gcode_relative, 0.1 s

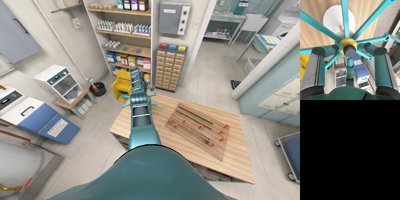R 646 127 1058, -19 21 -96, -65 71 28, 44, tips 0 -30 153, 26 15 152, -27 15 152. Base. Head 3 52. Camera 105 5 1713, 62 4 -79, 6 -100 0

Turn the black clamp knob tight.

G91 G1 X0.0 Y0.0 Z0.0 A0.0 B0.0 C10.9 S43.9
